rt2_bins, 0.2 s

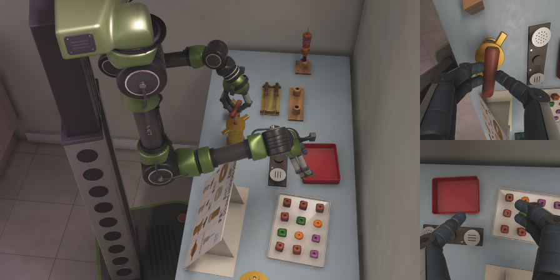R 552 -180 944, 49 -8 -87, -17 -99 0, 74, tips 0 -46 145, 12 45 147, -12 45 146. L 383 99 950, 0 0 -100, 84 -55 0, 13, tips 0 15 144, 12 -15 146, -12 -15 146. Base. Camera 89 -1247 2409, 9 64 -76, 98 -18 -3

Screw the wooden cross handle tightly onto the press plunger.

0 128 128 128 128 128 128 105 128 128 128 128 128 128 128 128 128 128 128 126 128 128 128 255 128 128 128 128 128 128 128 128 128 128 128 128
